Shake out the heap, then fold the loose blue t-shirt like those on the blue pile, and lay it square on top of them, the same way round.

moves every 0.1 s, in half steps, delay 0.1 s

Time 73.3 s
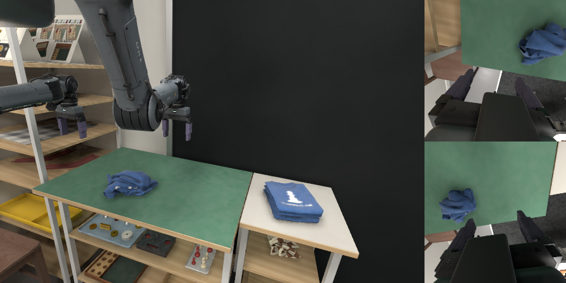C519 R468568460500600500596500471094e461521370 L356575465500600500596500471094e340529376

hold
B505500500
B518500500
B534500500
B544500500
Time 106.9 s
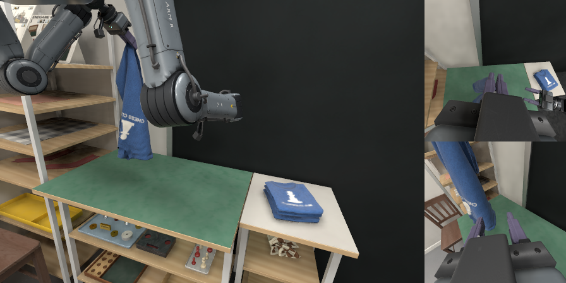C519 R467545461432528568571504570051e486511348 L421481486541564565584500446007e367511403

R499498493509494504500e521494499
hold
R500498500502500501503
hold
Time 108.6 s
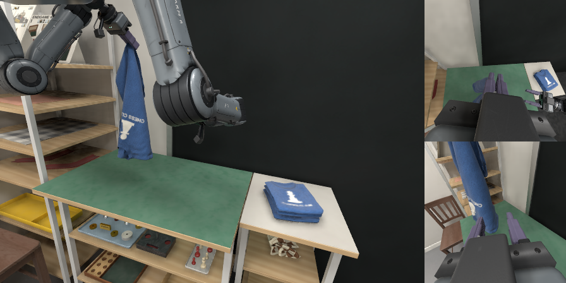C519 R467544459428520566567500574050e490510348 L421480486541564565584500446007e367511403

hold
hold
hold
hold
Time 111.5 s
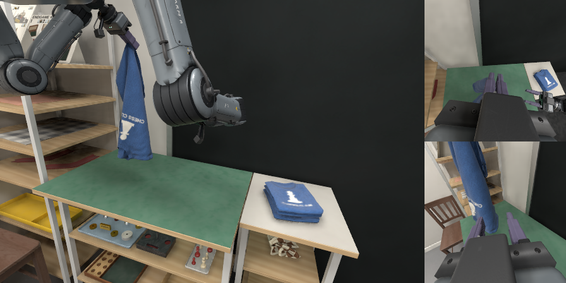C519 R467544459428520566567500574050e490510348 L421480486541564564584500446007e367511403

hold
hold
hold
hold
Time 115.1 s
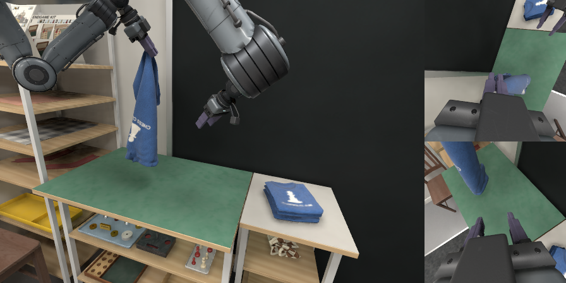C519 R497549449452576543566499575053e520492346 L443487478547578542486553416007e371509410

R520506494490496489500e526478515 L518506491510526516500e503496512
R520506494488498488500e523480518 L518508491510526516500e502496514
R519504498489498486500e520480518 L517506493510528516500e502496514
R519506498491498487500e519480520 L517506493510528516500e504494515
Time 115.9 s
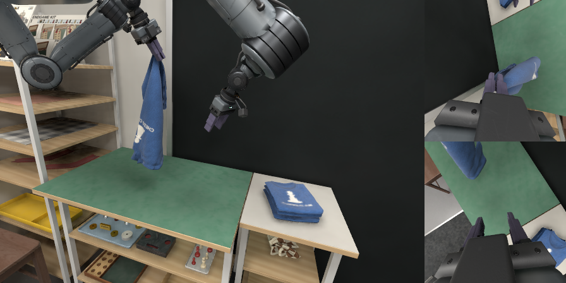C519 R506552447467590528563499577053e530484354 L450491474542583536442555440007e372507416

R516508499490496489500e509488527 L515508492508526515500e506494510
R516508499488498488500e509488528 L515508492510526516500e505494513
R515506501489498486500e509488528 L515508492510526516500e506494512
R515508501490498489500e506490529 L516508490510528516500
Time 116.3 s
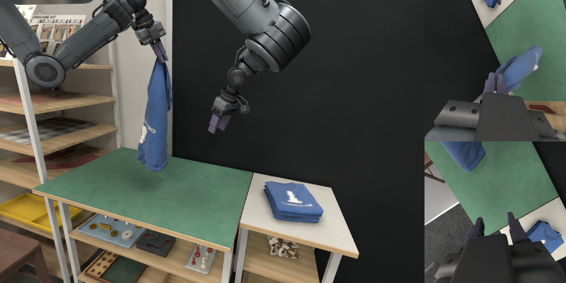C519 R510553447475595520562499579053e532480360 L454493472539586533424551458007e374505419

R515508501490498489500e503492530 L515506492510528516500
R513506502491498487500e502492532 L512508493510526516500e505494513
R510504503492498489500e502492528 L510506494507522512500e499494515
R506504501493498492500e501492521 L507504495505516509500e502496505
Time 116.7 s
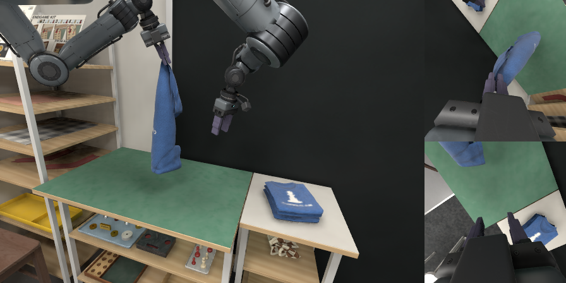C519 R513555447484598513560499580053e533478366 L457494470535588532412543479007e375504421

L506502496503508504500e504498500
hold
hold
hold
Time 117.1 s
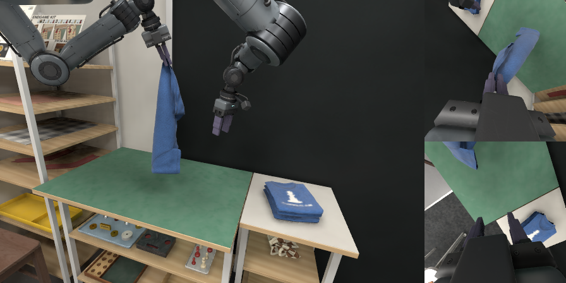C519 R513555447487599510560500580053e534477369 L458495469534588532410541484007e376504422

hold
hold
hold
hold
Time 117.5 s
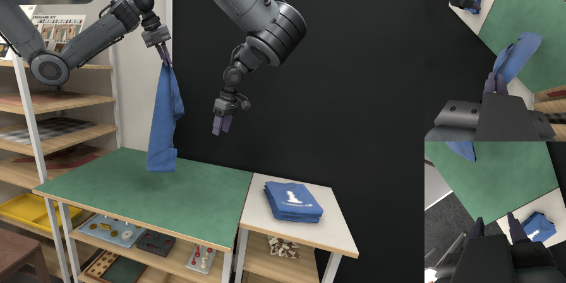C519 R513555447487599510560500580053e534477369 L458495470535588532410541484007e376504422

hold
hold
hold
hold
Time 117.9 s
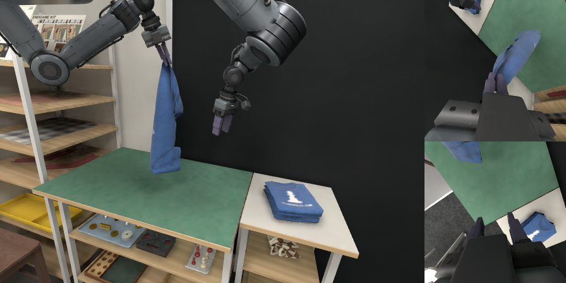C519 R513555447487599510560500580053e534477369 L458495470535588532410541484007e376504422

hold
hold
hold
hold
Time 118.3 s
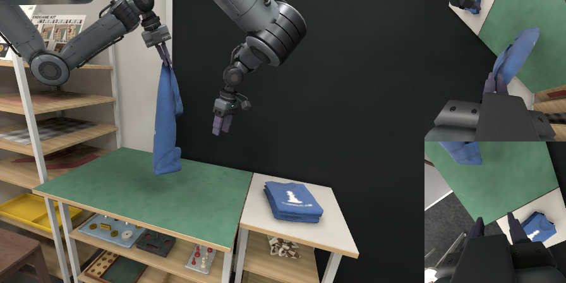C519 R513555447487599510560500580053e534477369 L458495470535588532410541484007e376504422

hold
hold
L500500500502500501500
hold
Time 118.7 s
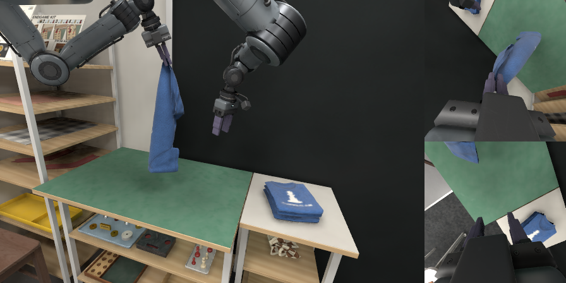C519 R513555447487599510560500580053e534477369 L458495470534588532410541484007e376504422

hold
hold
hold
hold
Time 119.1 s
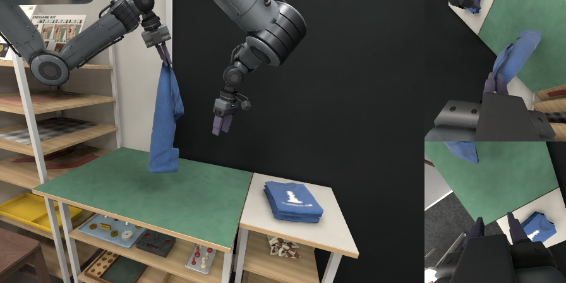C519 R513555447487599510560500580053e534477369 L458495470534588533410541484007e375504422

hold
hold
hold
hold
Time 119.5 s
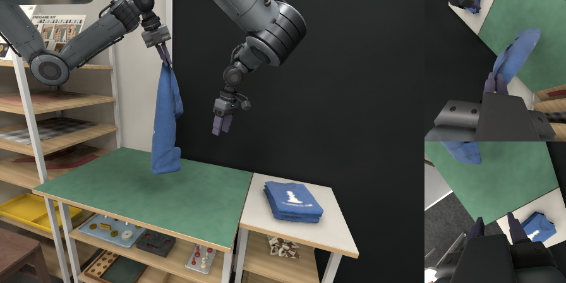C519 R513555447487599510560500580053e534477369 L458495470534588533410541484007e375504422

hold
hold
hold
hold
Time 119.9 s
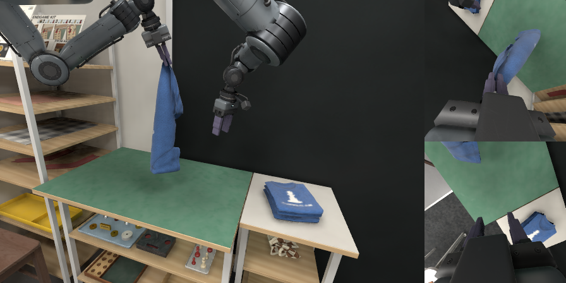C519 R513555447487599510560500580053e534477369 L458495470534588533410541484007e375504422

hold
hold
hold
hold
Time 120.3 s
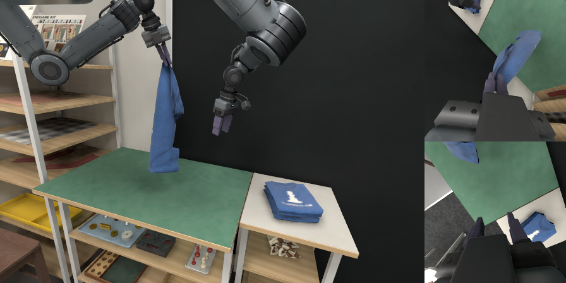C519 R513555447487599510560500580053e534477369 L458495470534588533410541484007e375504422

hold
R500502500 L500502500
R500512500e502508501 L500510500e504510497
R500526500e502524501 L498524499e504526497
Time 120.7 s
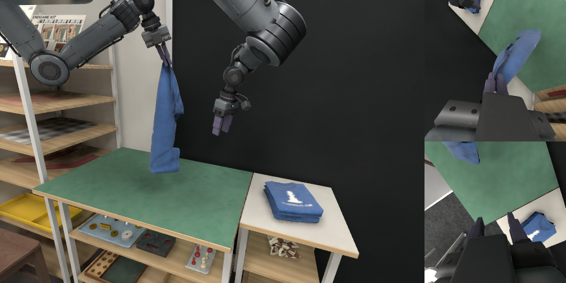C519 R513556447487599510560500580053e533478369 L458495470534588533410541484007e375504422

R500538500e500538500 L498538499e502538501
R499548502e498544499 L500548500e498542499
R500550500e497544501 L500550500e496542498
R500546500e498542499 L500546500e498542499
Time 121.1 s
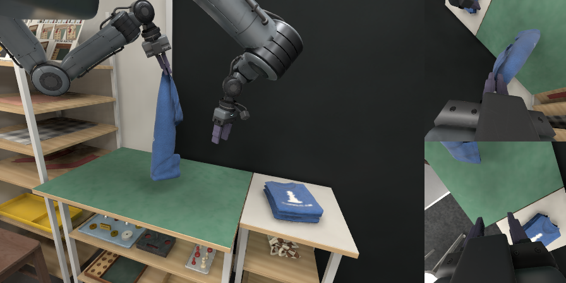C519 R513565447487599510560500580053e533485369 L458505469534588533410541484007e375511421

R500540500e500540500 L500540500e502540501
R500540500e500540500 L500540500e502540501
R500540500e500540500 L500538500e502540501
R500540500e500540500 L500540500e502540501
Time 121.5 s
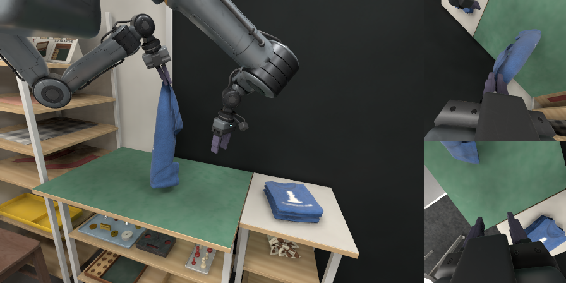C519 R513575447487599510560500580053e533494369 L458515469534588533410541484007e375521421

R500540500e500540500 L500540500e502540501
R500540500e500540500 L500538500e502540501
R500532500e503538499 L500532500e505536504
R500518500e503528499 L500518500e508528506
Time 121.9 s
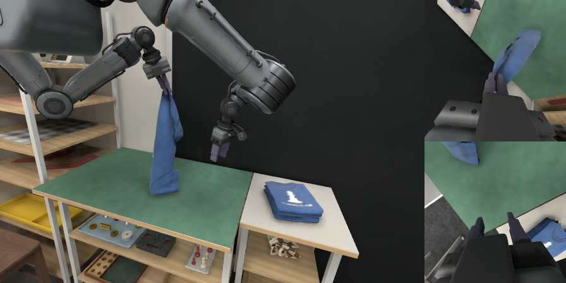C519 R513584447487599510560500580053e533504369 L458523469534588533410541484007e375530421

Le505512503
hold
hold
L500504500
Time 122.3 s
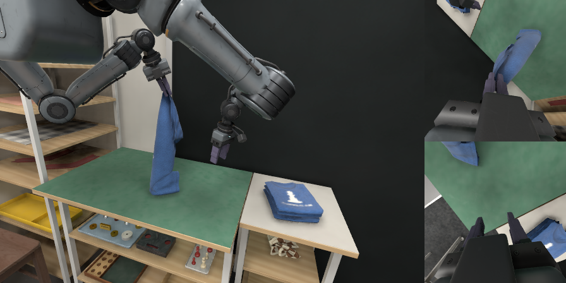C519 R513585447487599510560500580053e534507369 L458524469534588533410541484007e376534422

R500502500
hold
L496504503
L489514514501500503500
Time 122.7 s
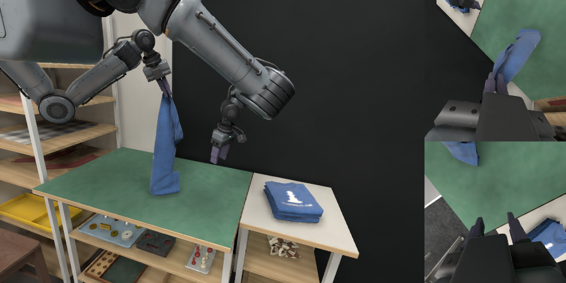C519 R513585447487599510560500580053e534507369 L458525470534588533410541484007e376534422

L481528526502498505500
L472542540504496506500
L465552550505496507500
L462556553505496507500
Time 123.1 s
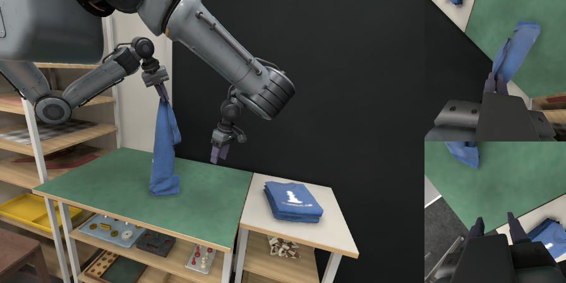C519 R513585447487599510560500580053e534507369 L453532477530589535409537483007e372535422

L462556553505496507500
L462556553505496507500
L462554553505496507500
L462554553505496507500
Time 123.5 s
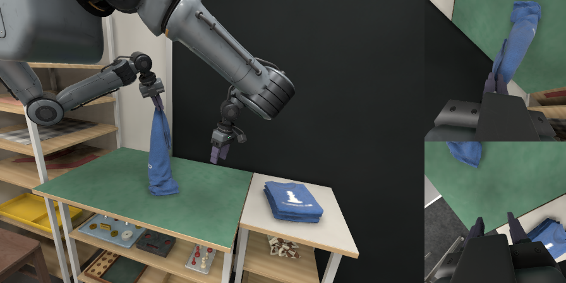C519 R513585447487599510560500580053e534507369 L444545488524589539407533482007e364537423

L462554553505496507500
L462554553506496505500
L461554554506496505500
L462554553505496507500
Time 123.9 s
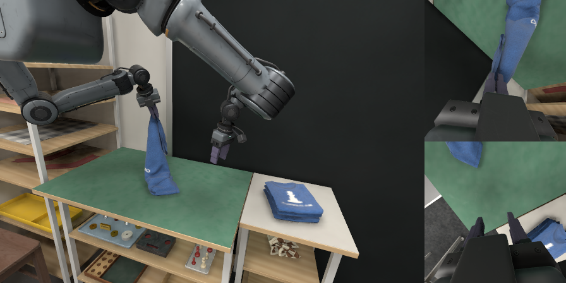C519 R513585447487599510560500580053e534507369 L436557500518588544406529480007e357537425

L462552553505496507500
L461552554506498505500
L460552552506498505500
L461554550505496507500e484492515
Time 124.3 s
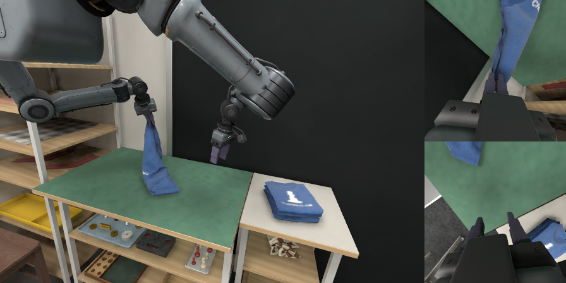C519 R513585447487599510560500580053e534507369 L427569513513587548406525479007e352536429

L462554551507496508500e489492514
L461552550508496506500e487492518
L459552549506496505500
L459554549509498504500
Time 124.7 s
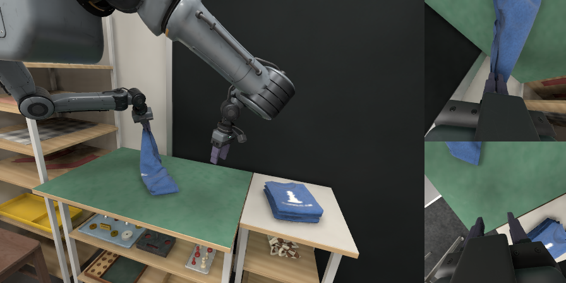C519 R513585447487599510560500580053e534507369 L418582524507585552405521477007e349534432

L459554549511498505500
L458556546509498504500
L460554547509496504500
L458554546511496505500
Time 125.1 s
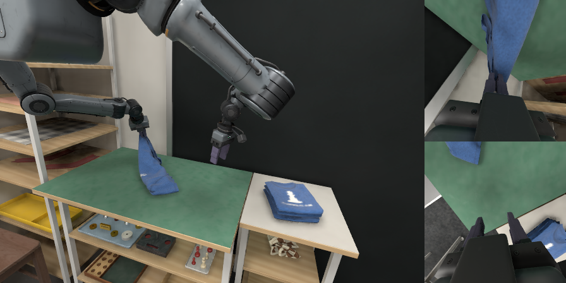C519 R513585447487599510560500580053e534507369 L409594535503582558405519477007e347532437

L458554546511498505500
L456556545511498505500
L460552543509498504500
L469540532507498503500
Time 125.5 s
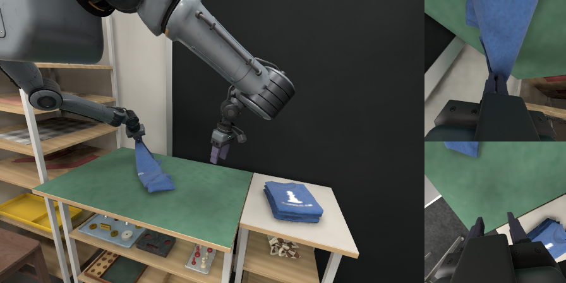C519 R513585447487599510560500580053e534507369 L399607545498577564404517476007e351528442

L480524519505498503500
L490512506
L497504501
hold
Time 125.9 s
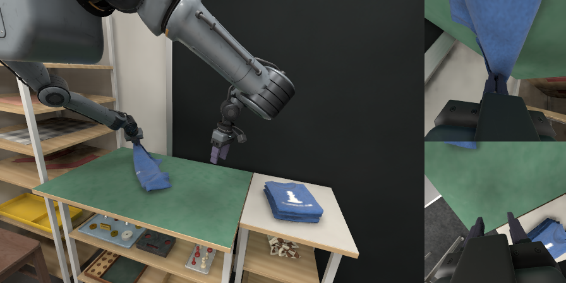C519 R513585447487599510560500580053e534507369 L395612549496575566404517476007e356525446

hold
hold
hold
L500500500500500500534
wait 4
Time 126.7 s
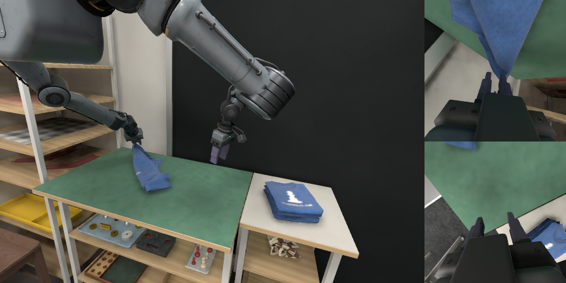C519 R513585447487599510560500580053e534507369 L395612549496575566404517476027e356525446

hold
hold
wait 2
R492498507498500499504 L498480495497498496503
R484496519497500496510e496498527 L496456489492494494511
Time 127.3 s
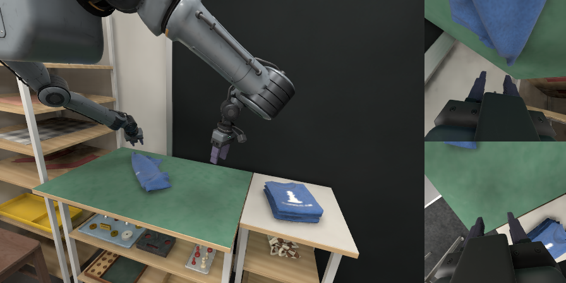C519 R513585447487599510560500580053e534507369 L395611549496575566405517476041e356525446

R474494527498500495500e496492540 L493436483488490492500e451520477
R474492532496500494516e494490550 L493422477487488489518e456520472
R472492531494500495500e489490555 L492428470486488489500e466518473
R470494530495500496503e490488553 L491442469485486490504
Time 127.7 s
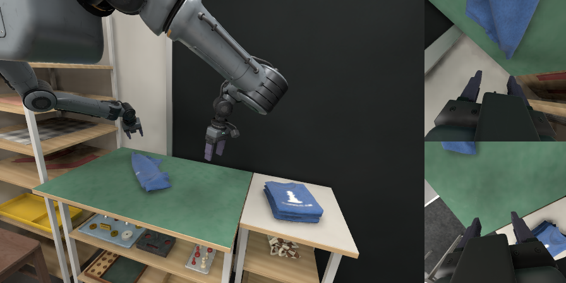C519 R508584454491599507560500580069e532506378 L394596544497581559408521467059e346529441

R473494529498500495500e491486547 L490460466485482490500
R475496524497500496503e491484542 L492476461486478491504
R474496523496498498500e492484540 L496486458486476491500
R475496524499498497500e491484538 L497488456486476491503
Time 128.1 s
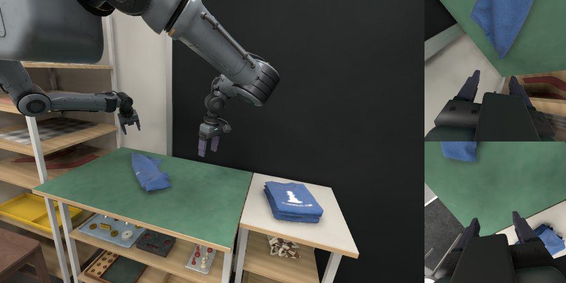C519 R501583460493600505560500580075e530503388 L392588536495587549416523451066e343533435

R475496524499498497500e492482536 L501488452488474492500
R475498524498498499504e489482537 L505488449488474492503
R475498524498498499500e488484534 L508490446486474493500
R476496522499498497503e488482534 L512488443487474494504
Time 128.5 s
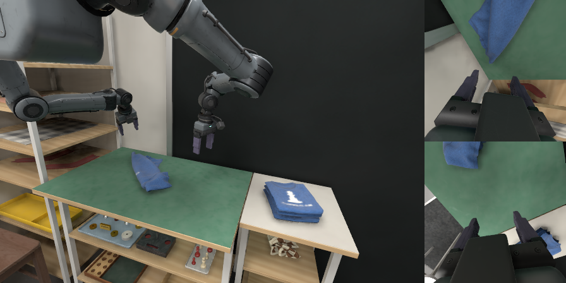C519 R496582465495600503559500581079e528499397 L392585525493592540429523434072e344536429

R476496522e488480534 L515492436488476492500
R477498520498498499500e486482533 L516494434486476491503
R478498518498496499500e486480533 L519494432486474493500
R478496518499496497505e487478532 L523492429487474494503
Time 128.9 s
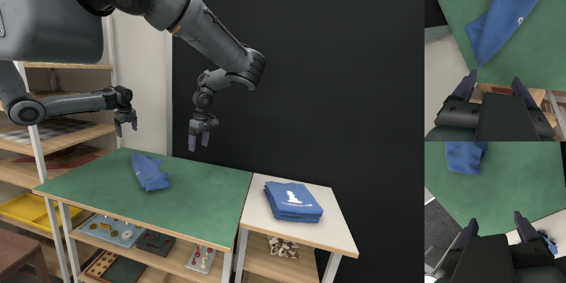C519 R491582470496600502557500582082e525495404 L395583511492595529445520419079e345538424

R478496518e484484528 L525494425488474492500
R479498516498498499500e483488527 L527496420486474491504
R481498516499498497500e483488525 L531496417486476493500
R481498516499498497504e482490523 L534496416486476493503
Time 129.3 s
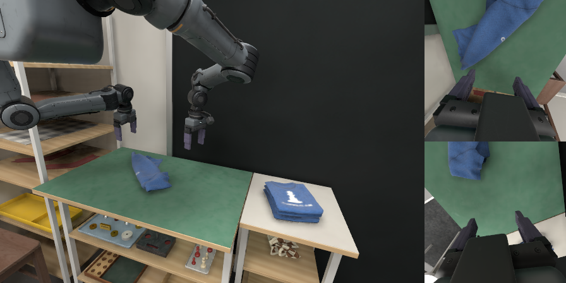C519 R486581474498600501555500583087e522491411 L401582493493598518463514408086e345540418

R481498513e483490521 L535498413486474491500
R481500511498498499500e483488521 L537498409488474492503
R484500510499498497500e484488519 L539498405487476494500
R484500510499498497504e485490517 L538500407487476494500
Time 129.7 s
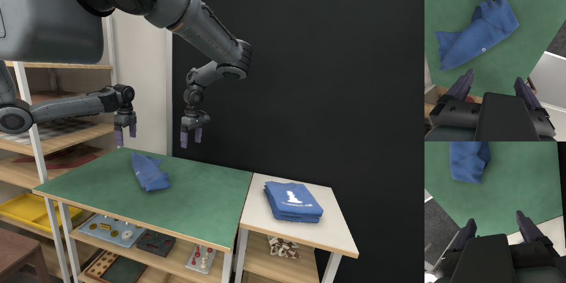C519 R482581476499600500554500584091e518489416 L410581473496600508483507402092e345542412

R490498506e489490514 L532500424490480493500
R492500503500498500500e493492510 L522500449492488494500
R496500503500498500500e497494505 L510500474495494497500
hold
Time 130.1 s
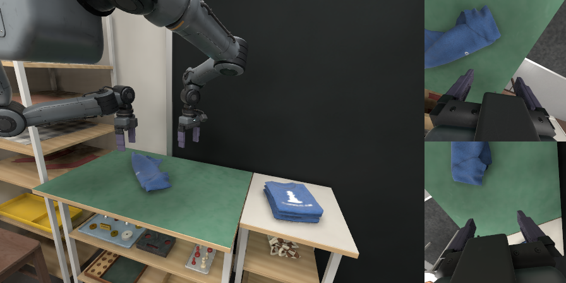C519 R480581478500600500553500585094e515487419 L416581458500600500496500400092e345543407

hold
hold
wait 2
R500504500 L500504500
R500516500e500516500 L500516500e500514500
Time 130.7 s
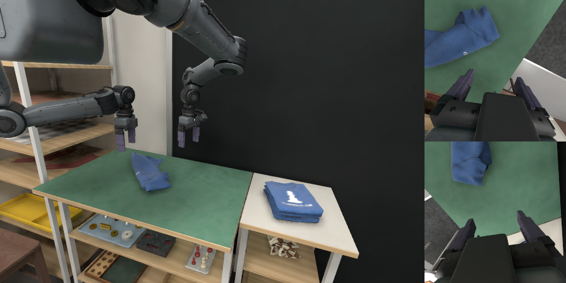C519 R480581478500600500553500585094e515486420 L416581458500600500496500400092e345543407

R498532499e500532500 L500532500e500532500
R499544497e500542500 L500544500e501542498
R500550500e497546501 L500550500e500542496
R502548501e497544501 L500548500e500540496
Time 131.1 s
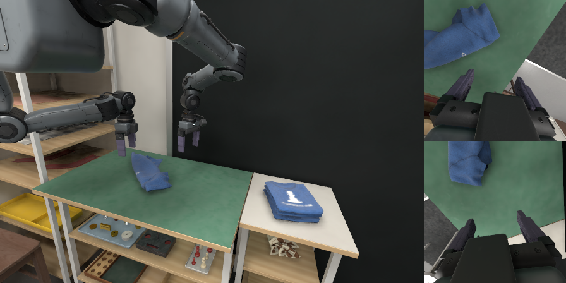C519 R479587478500600500553500585094e515493420 L416588458500600500496500400092e346549406

R500540500e500540500 L500540500e500538500
R499536502e500538500 L500536500e499538502
R500536500e500538500 L500536500e499540502
R500536500e502538501 L500538500e499540502
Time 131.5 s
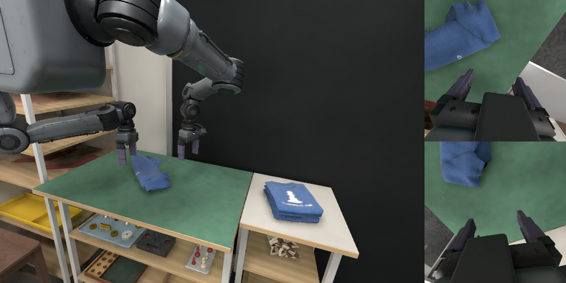C519 R480597478500600500553500585094e515502420 L416597458500600500496500400092e346558406

R500528500e503534499 L500530500e497540505
R500514500e502520501 L500514500e498524504
hold
hold
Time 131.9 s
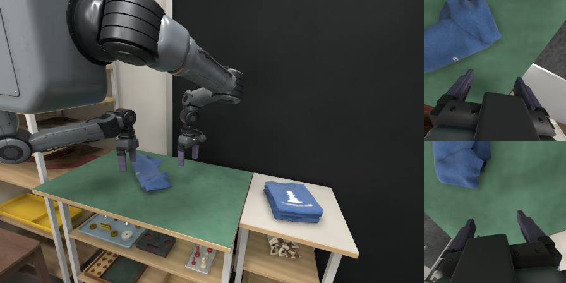C519 R479603478500600500553500585094e515509420 L416604458500600500496500400092e345565407

hold
hold
R520496494503502504500 L508500506500492500497
R544492488505506507500 L518502513500484500489
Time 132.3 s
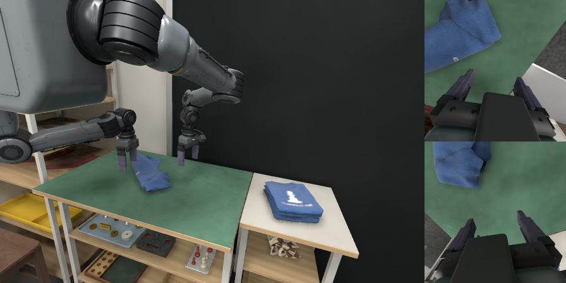C519 R480603478500600500553500585094e515509420 L416603458500600500496500400092e345565407

R569490482506510510500 L532506517500478500500
R577490479509510513500 L537510520500472500480
R574488480511510514500 L541514522500470500500
R567488481511512514500 L543518521500470500491
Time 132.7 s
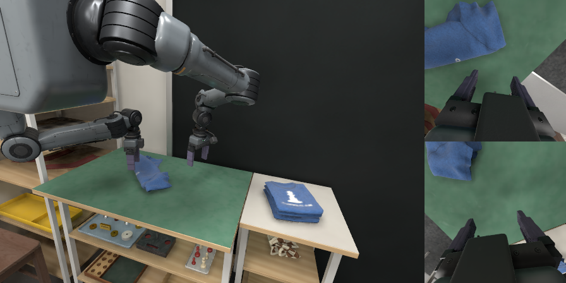C519 R493601474493600506558500581094e527508408 L422605462500600500513500401072e352564410

R560490482511512514500 L545520522500468500500
R553490486509512513500 L547522522500470500493
R546490487510510511500 L550526522500474500500
R540490490510508511500 L550528522503476499493
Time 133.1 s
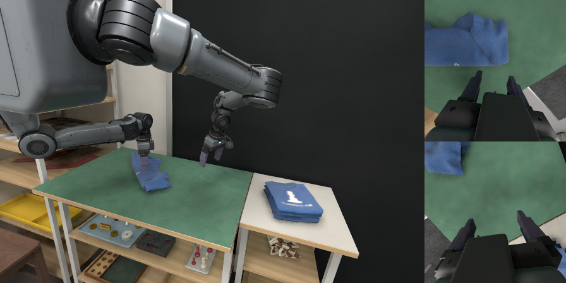C519 R506599470483598514565500576094e537506394 L432609467500600499536499407056e363562414

R536492490506506510500 L540526515503482499500
R529492494505504507500 L520514505500492500500
R517496497505502504500
hold
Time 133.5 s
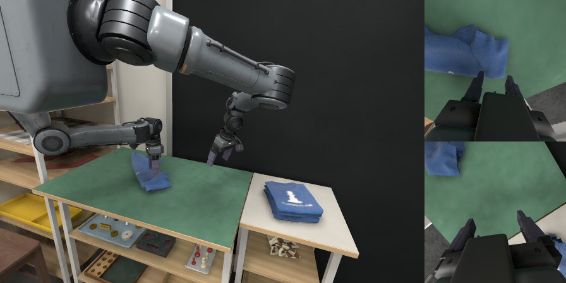C519 R515596468477595521569500572094e541505385 L440614470500600500548500412049e372560415

R498500499
hold
B500499500
B505492500
